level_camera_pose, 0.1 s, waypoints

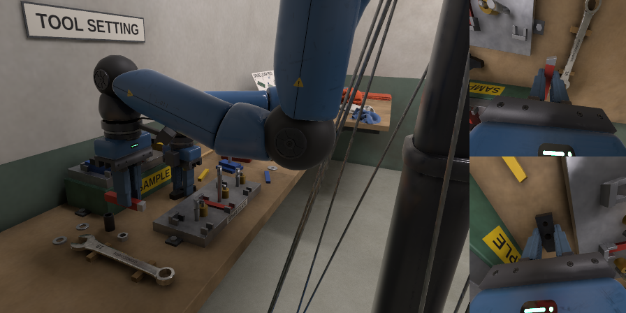R -131 360 756, 0 100 0, 83 0 -55, 27. L -198 275 536, 0 100 0, -45 0 -90, 15. Base. Camera 375, 1 33 94, 100 -3 0
R467590439500600500583500445027 L451569384500600500455500410015 B500500500

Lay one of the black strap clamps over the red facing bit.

R467584439499600499583500444019 L455567386500600500455500411008
